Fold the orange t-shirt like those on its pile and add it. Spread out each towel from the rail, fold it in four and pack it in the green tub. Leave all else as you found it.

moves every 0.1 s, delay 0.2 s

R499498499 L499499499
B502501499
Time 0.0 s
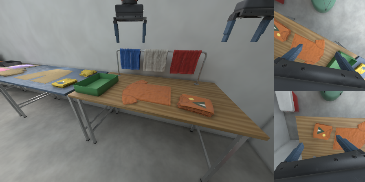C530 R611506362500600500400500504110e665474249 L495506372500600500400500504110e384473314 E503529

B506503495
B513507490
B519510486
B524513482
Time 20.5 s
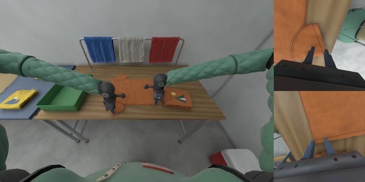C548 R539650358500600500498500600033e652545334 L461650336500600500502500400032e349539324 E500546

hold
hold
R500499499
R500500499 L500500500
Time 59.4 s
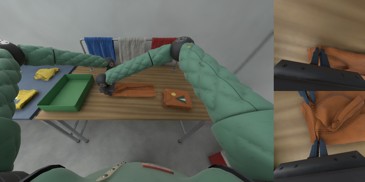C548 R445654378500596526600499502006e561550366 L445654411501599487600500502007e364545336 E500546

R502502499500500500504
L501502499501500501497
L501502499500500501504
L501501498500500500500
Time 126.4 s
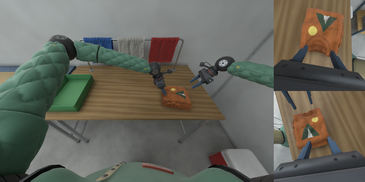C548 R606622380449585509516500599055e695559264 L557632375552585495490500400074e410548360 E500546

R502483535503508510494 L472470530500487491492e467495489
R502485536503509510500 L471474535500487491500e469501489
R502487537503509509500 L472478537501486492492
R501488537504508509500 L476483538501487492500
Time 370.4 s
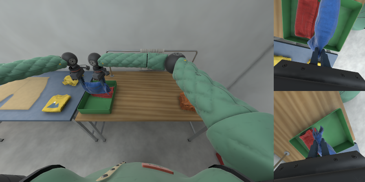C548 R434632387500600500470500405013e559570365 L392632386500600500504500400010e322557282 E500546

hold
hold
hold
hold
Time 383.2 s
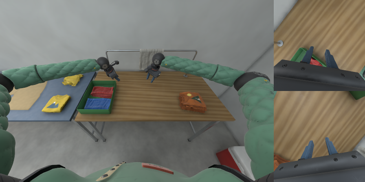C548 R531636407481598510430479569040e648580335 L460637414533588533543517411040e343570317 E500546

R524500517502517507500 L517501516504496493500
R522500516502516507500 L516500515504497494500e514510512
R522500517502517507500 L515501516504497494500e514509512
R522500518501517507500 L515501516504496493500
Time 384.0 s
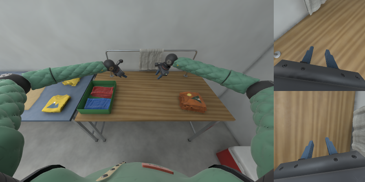C548 R550638424470592526478467592040e659584323 L474639430545576546555517418040e351579324 E500546

R522501517501512514500 L513502514504497493500
R522501517501511514500 L512501515504497492500
R522503517501511514500 L511503514503498492500
R521503518501511515500 L510503514503498492500
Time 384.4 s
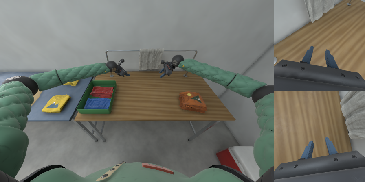C548 R560639432459585534502464593040e664587317 L479640437550569552560516422040e355584326 E500546

R521503518501510515500 L510503514504497492500
R520504517501510514500 L509503515504497493500e517516508
R518504518502511514500 L510504514503498493500e518514509
R516504520502511514500 L511503516503497492500e518515508
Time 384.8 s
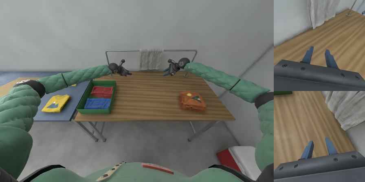C548 R569641441447574541525467591040e667592311 L483642444556560558565512425040e359591327 E500546

R513504520501511514500 L511504516503497492500
R511503522501511515500 L512504517504498492500
R508503523501510514500 L512503518504498492500
R505503524501510514500 L514504518503497492500
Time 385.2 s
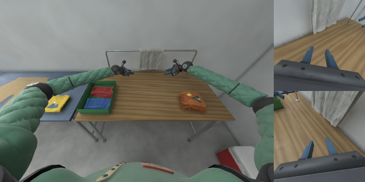C548 R576644450440562552546474585040e667598309 L489645452560551562569508428040e364597330 E500546

R502502526501509515500 L515503521503498493500
R501503528500507516500 L517504522503499494500
R500502527500505515500 L516502521503498494500e530501518
R500502525501505513500 L514503518502498495500e529498518
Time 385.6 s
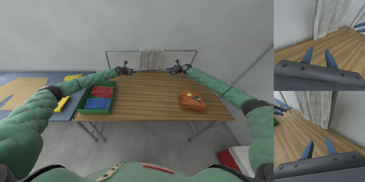C548 R578646462436547560562487577040e662606310 L495647462563541566571503430040e373605332 E500546

R500501518501504510500 L511501514501499496500e525496515
R499499512500503507500 L508500508501500497500e520494513
R499498505 L504498502e513492510
Le510493509
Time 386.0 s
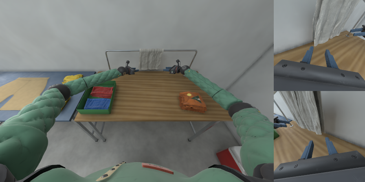C548 R578648471432535564568499573040e652617313 L501649470565535568572500431040e382607337 E500546

R499497499501500500500
hold
hold
hold
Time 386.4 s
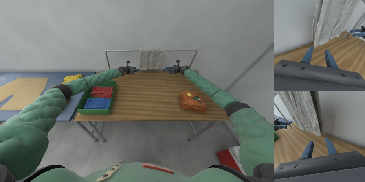C548 R578648473432534565569500573040e650618314 L501648471565534568572500431040e383607338 E500546

L501499497
R498496499
R497496499
hold
hold
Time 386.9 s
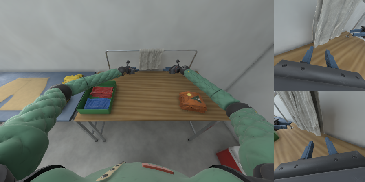C548 R578648473432534565569500573040e650618314 L501649471565534568572500431040e384607338 E500546

hold
R495500504 L504503501
R490503509 L508506506e520477520
R485506513 L512509511e527464527
R483508516 L513510514499501500500e535450532
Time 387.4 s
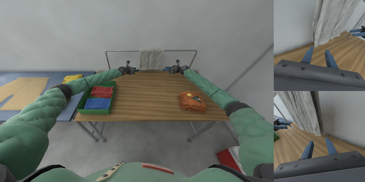C548 R577648474432534565569500573040e649618316 L501649472565534568572500431040e384606339 E500546

R483505515 L511508513e540440535
R484502512500501499500 L508506515500499500500e546436535
R487500509 L509500510e544454527
R488498507 L509502505e539473517
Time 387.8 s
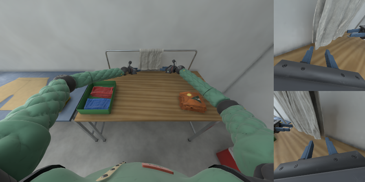C548 R570652480431534564568500573040e640620321 L506655479566534567572499430040e394592348 E500546

R488499505 L511500501e535485513
R486498502500500500500 L512500498e529495509
R488499500 L511501496e526497507
R491497500 L509501495
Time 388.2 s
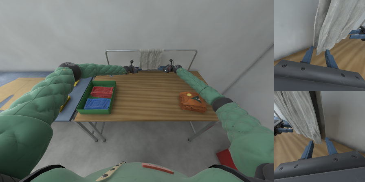C548 R565653484432534565569500572040e635620325 L510655484566534567572500430040e404580354 E500546

R493497499 L508499495
R495498499 L506500494
R497497499
hold
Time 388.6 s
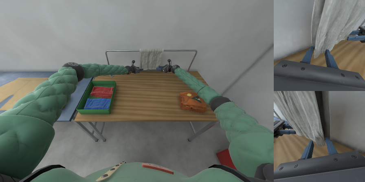C548 R561653484432534565569500572040e634620326 L514656485566534567572500430040e408581355 E500546

hold
hold
L501499494
hold
hold
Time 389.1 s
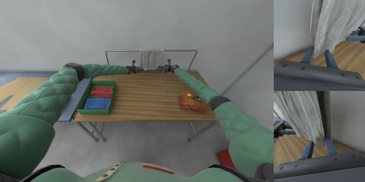C548 R560653484432534565569500572040e633620327 L514656485565534567572500430040e408582355 E500546

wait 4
R499498500500492500500 L501500495
R499498501500485500500
R498498501500482500500 L501500496
R499498500500483500500
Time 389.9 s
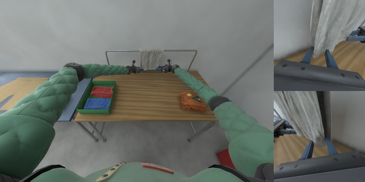C548 R560653485429534562566500576040e632620328 L515656485565534567572500430040e409582356 E500546

R499497498500489500500 L501498495
hold
L501498493
hold
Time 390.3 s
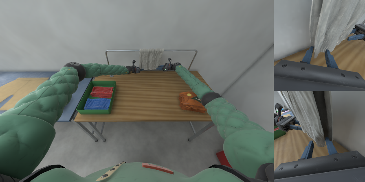C548 R560653485417534544547500588040e622618334 L515656485565534567572500430040e410581355 E500546

hold
hold
hold
R499498500500500500493 L500499495500499500493
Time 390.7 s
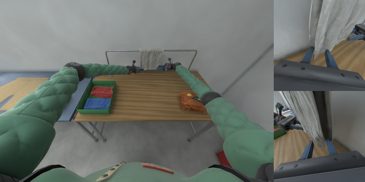C548 R560653485417534544546500589040e622618335 L515656485565534567572500430040e409581356 E500546

L501499495
R499497500500500500493
R500498500500500499493 L501500494500500500493
R499498500501500499493
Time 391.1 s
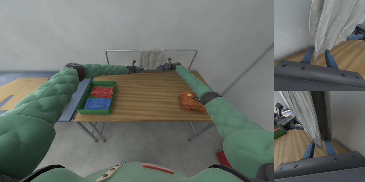C548 R560653485417534543546500589033e622618335 L515656486565534568572500431032e409582355 E500546

R499498499501500500493 L500499495500499500493
R499498498500500500493
R500497498500500500493 L500499494500500500493
R500497499500501500494
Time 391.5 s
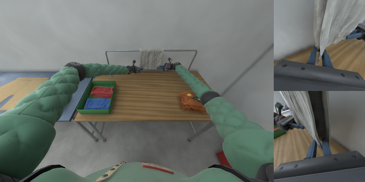C548 R560653486417534543546500589019e621618335 L515656486565534568572500431018e410581356 E500546

R500498499500501500496 L501499494500500500496
R499498498500500500497
R499497498500500500497 L500499494500499500497
hold
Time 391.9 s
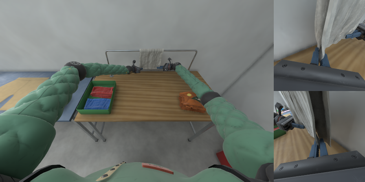C548 R560653486417534544547500588007e621618335 L515657486565535567572500430007e411580356 E500546

hold
hold
R500498499500500500497
L501499494500500499504
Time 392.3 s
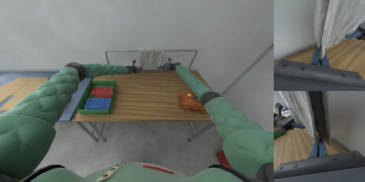C548 R560653486417534544547500589003e621618335 L515656486565535568572500431005e410581356 E500546

hold
R499497498500500500504
hold
hold
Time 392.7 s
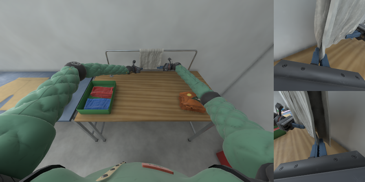C548 R560653486417534544546500589003e621618335 L515657486565534567572499431006e410580356 E500546

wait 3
L500499494500499500510
L500499494500499500509
L500500493500500500500
hold
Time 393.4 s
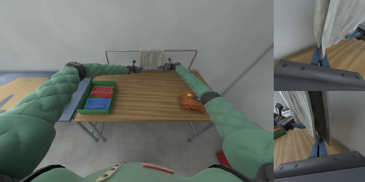C548 R560653486417534543546501589003e621618335 L515656486565534568572499431006e410581356 E500546

hold
hold
L499499492
L498499489
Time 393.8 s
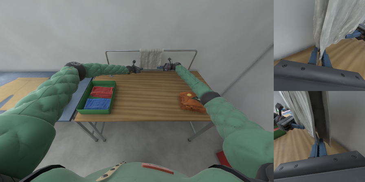C548 R560653486417534543546500589003e621618335 L515656486565534567572499431015e410581356 E500546

L497499486
L497498484
L498498486
L500498489
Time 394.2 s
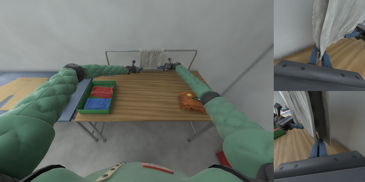C548 R560653486417534543546501589003e621618335 L514656484565535567572499431015e406584354 E500546

hold
hold
hold
hold
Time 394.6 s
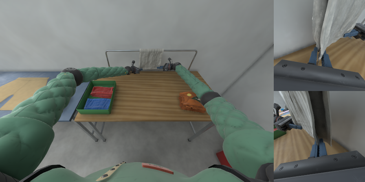C548 R560653486417534544546500589003e621618335 L514656483565534567572499431015e404588352 E500546

hold
L500498491
hold
L501498491
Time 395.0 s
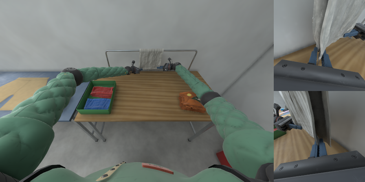C548 R560653486417534543546500589003e621618335 L514656482565534567572499430015e403588352 E500546

hold
L502498491
hold
hold
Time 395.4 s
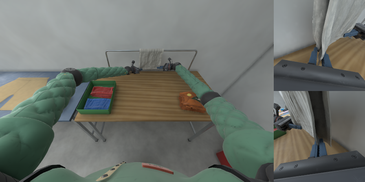C548 R560653486417534544546500589003e621618335 L513656482565534567572499430015e403588352 E500546

hold
hold
L499498492500500500507
L495499493
L492498494
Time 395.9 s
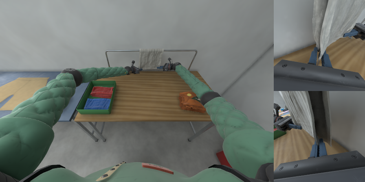C548 R560653486417534543546500589003e621618335 L513656482565534567572499430015e403589352 E500546

L492500494500499500500
L494498495
L496500494
L498498494
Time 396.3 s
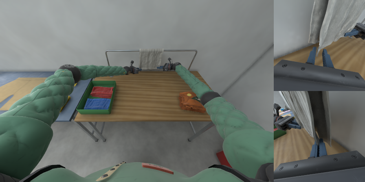C548 R560653486417534543546501589003e621618335 L510656482565534567572499430022e402584353 E500546

hold
hold
hold
hold
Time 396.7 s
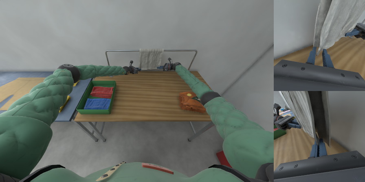C548 R560653486417534543546500589003e621618335 L509656482565534567572499431022e401583353 E500546

hold
L501500494
hold
hold
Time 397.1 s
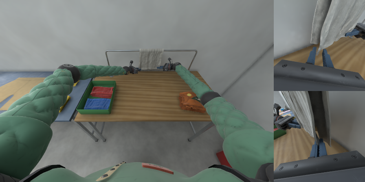C548 R560653486417534543546500589003e621618335 L509656482565534567572499431022e401583353 E500546

hold
hold
hold
hold
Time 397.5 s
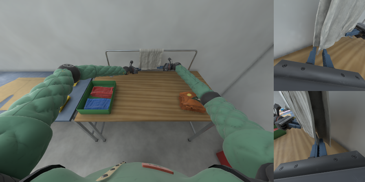C548 R560653486417534543546501589003e621618335 L509656482565534567572499431022e402583353 E500546

hold
hold
L501499494
hold
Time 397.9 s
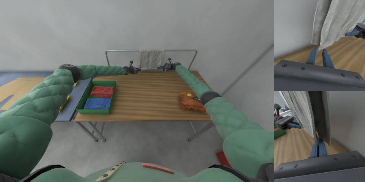C548 R560653486417534543546500589003e621618335 L509656482565534567572499431022e402583353 E500546

hold
hold
hold
hold
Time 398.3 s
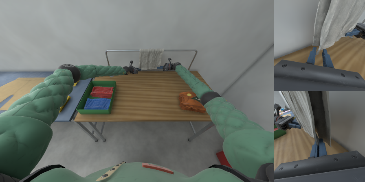C548 R560653486417534544546500589003e621618335 L509656482565534567572499431022e402583353 E500546

hold
hold
hold
hold
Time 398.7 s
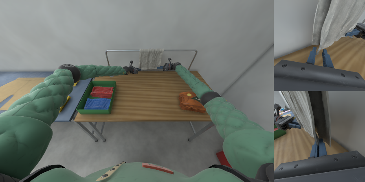C548 R560653486417534543546500589003e621618335 L509656482565534567572499431022e402583353 E500546

hold
hold
hold
hold
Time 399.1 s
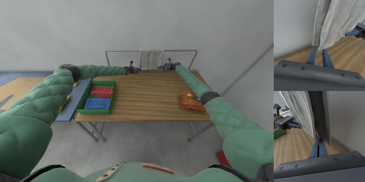C548 R560653486417534543546500589003e621618335 L509656482565534567572499431022e402583353 E500546

L504499494
L507500495
L509500496
L509499496
L508498495
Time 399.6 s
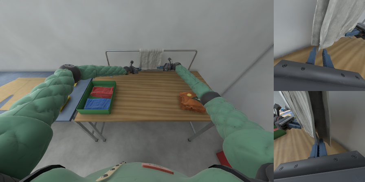C548 R560653486417534544546500589003e621618335 L510656483565534567572499431022e403583353 E500546

L505499494
L503499493
hold
hold
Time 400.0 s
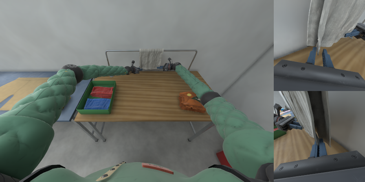C548 R560653486417534543546501589003e621618335 L513657483565534567572499431022e405584354 E500546

hold
hold
hold
L501498493500500500493
hold
